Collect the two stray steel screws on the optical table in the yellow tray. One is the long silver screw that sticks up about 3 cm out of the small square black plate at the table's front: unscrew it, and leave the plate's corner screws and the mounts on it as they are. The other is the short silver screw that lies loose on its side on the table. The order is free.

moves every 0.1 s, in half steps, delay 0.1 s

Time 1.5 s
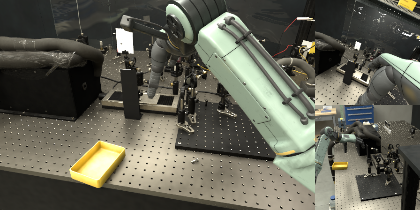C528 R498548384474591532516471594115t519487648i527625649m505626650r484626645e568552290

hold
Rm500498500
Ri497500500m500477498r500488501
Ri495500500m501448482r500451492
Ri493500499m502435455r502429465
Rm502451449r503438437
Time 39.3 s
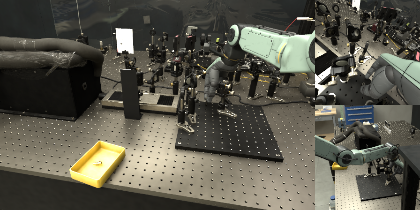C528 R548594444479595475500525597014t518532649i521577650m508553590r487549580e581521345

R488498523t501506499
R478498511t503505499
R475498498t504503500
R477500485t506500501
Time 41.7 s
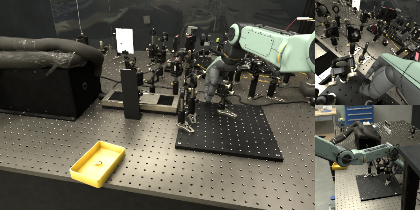C528 R548593444479595475500525597016t520530650i521577650m508553590r487549580e581521345

Rt499507499
Rt501506499
R498500501t502505499
Rt502504499
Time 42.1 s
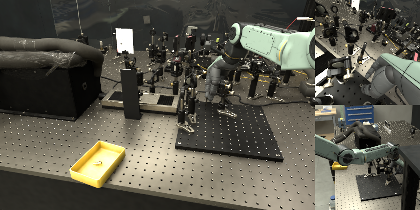C528 R548593445479595475500525597011t517535649i521577650m508553590r487549580e581520346

Rt503503499
hold
hold
Rt504501500
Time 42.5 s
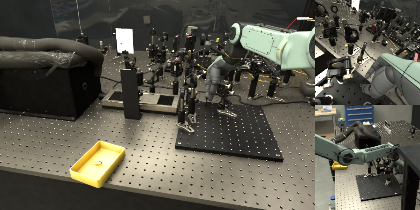C528 R548593445479595475500525597008t517537648i521577650m508553590r487549580e581520346

hold
R497500505t504500501
R492500515t505500501
R485500516t505500501
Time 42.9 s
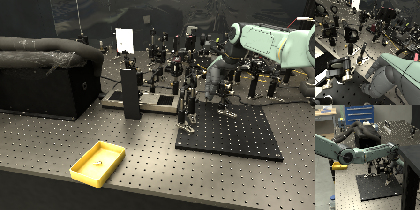C528 R548593446479595475500525597009t518537648i521577650m508553590r487549580e581519347

R477500510
R473500497t505497501
R477500485
R489502478t501496500
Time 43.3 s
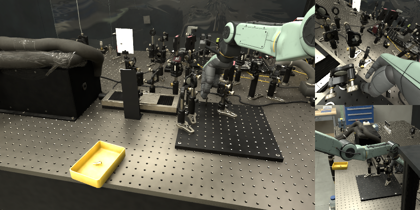C528 R544593447479595475500525597007t523538649i521577650m508553590r487549580e579514350

R502500477t499497500
R514500483t497499500
R522500492
R523500502t497501500
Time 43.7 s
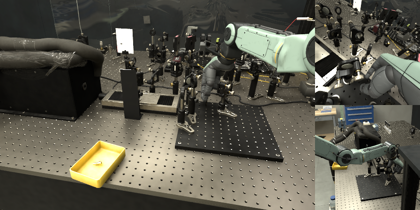C528 R545593443479595476500525597012t522534649i521577650m508553590r487549580e579521344

R519500513t496503499
R513498515
R506498510t499506499
Rt501506499
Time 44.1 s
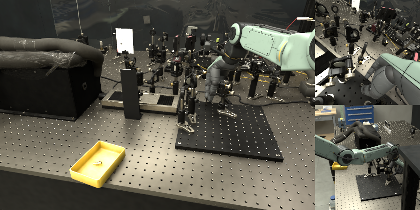C528 R548593444479595475500525597012t517533649i521577650m508553590r487549580e581520345

hold
Rt502503499
R500500500
R497500505t503502500
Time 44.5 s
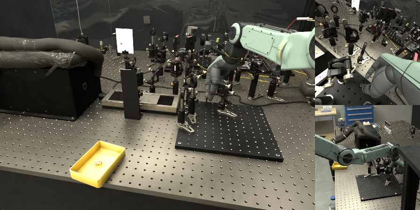C528 R548593445479595475500525597008t517537648i521577650m508553590r487549580e581520346

R492500515t504501500
R486500517t504500500
R478500511
R475500498t505497501
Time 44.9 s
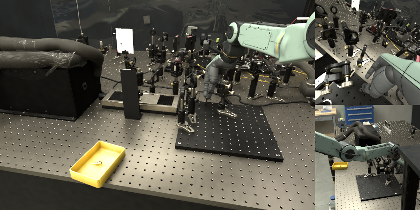C528 R547593448479594475500526597006t518540648i521577650m508553590r487549580e580515349

R480500486t501497501
R490502479t499498501
R503500479
R514500483
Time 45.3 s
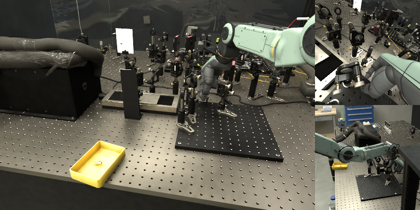C528 R543593445479595475500525597010t521536649i521577650m508553590r487549580e578517347

R521500490t499500500
R521500500
R518500511
R513500515t499501499
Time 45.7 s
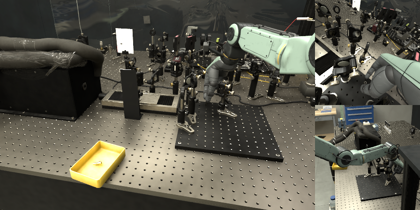C528 R547593443479595475500525597011t520534649i521577650m508553590r487549580e580522344

hold
Rt500502499
Rt500502500
hold
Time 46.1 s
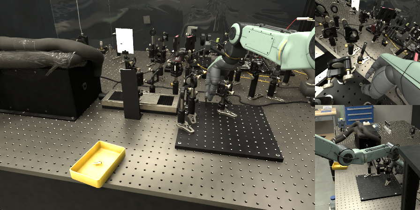C528 R548593445479594475500525597010t519535648i521577650m508553590r487549580e581520346

Rt501501500
R501500502
R505500503
R508498501
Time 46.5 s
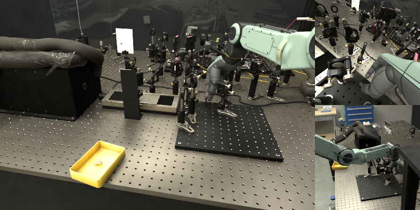C528 R548593445479595475500525597009t519536648i521577650m508553590r487549580e581520346

R494496484
R477492467t500499501
R478494471
Rt500499500
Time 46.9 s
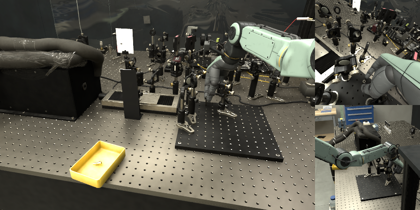C528 R546592441479595476500525597010t519536649i521577650m508553590r487549580e581524342

hold
hold
hold
hold
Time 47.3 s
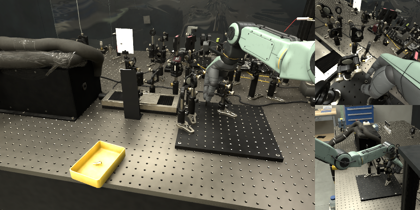C528 R546592440479595475500525597010t519535648i521577650m508553590r487549580e580525341

hold
Rt500503500i500496500
Rt500505500i500494500
Ri501494500
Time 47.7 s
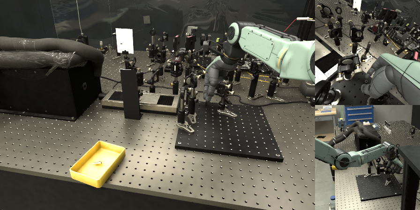C528 R546592440479595475500525597008t519537648i521575651m508553590r487549580e580525341

Rt500504500i501494500
Rt500504500i501494500
Rt500504500i501494500
Rt500501500i500496500
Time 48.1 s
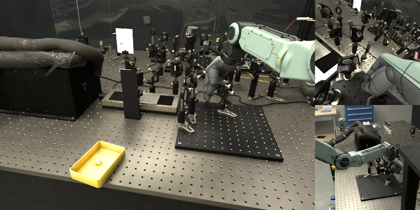C528 R546592440479595475500525597000t519541649i522568651m508553590r487549580e580525341

Rt501504499i501494498m500500499r500500499
Rt501509497i501490496m500500496r500500496
Rt502513496i502487495
R500500500500492500500m500500496r500500496
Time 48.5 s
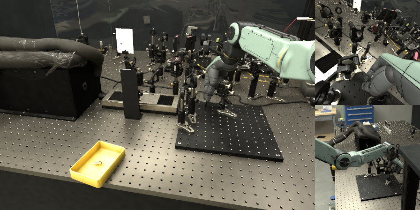C528 R546592440479595475500525597000t519542649i522565650m508553587r487549578e580525341

R498498501500476500500t502513496i502488496m500500496r500500497
R497496503500466500500m500500496r500500497
R498496501500464500500m500500496r500500497
R498492501500468500500m500500496r500501497
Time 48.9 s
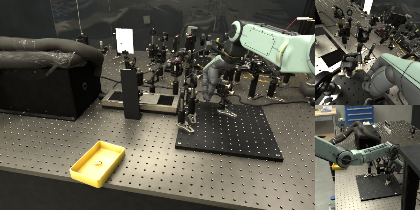C528 R545591440484595472482525595000t519543648i522565650m508553582r487549574e581522344

R500484500498476501500
R500474500500486503500m500500497r500501497
R500466500500494500500m500500497r500501497
R500470500500498500500
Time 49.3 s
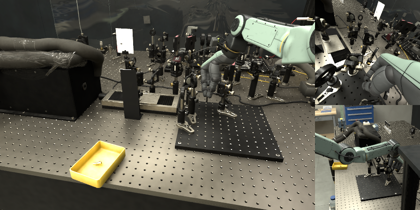C528 R546587441488595470467525591000t519543648i522565650m508553578r487550570e582518348

R500484500m500501498r500501498
hold
hold
R500470503
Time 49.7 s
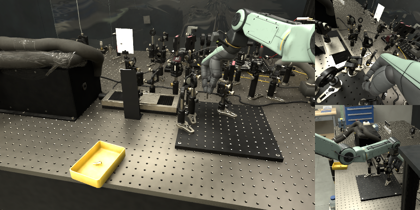C528 R546584440488595470467525591000t519543648i522565650m508554576r487551568e582518347

R500440506
R498422501502500499500
R498422491
R495436473505500496500
